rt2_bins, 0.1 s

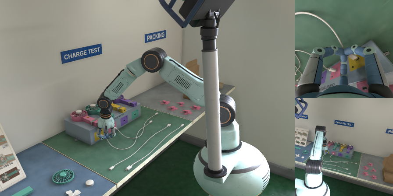R 558 158 39, 14 -8 -99, 96 25 12, 0, tips 0 -6 133, 7 4 134, -5 3 133. Base. Camera -369 1011 796, 55 -74 -38, -80 -59 -1

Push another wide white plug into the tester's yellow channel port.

0 129 128 127 128 128 128 255 128 128 128 128 128 128 128 128 128 128 128 128
